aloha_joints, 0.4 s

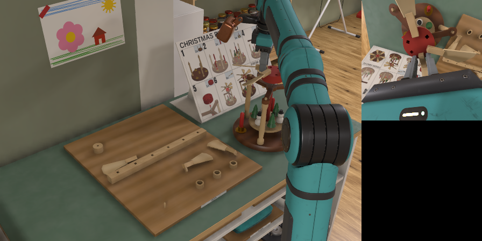R joints 59 6 78 -1 92 -70, 402 -569 256, 2 -6 -100, -18 98 -7, 23. Camera -6 620 848, 43 -72 -55, -86 -52 0
[1.026, 0.103, 1.358, -0.014, 1.614, -1.214, 0.21]

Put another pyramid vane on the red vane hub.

[1.025, 0.106, 1.326, -0.015, 1.642, -1.208, 0.21]
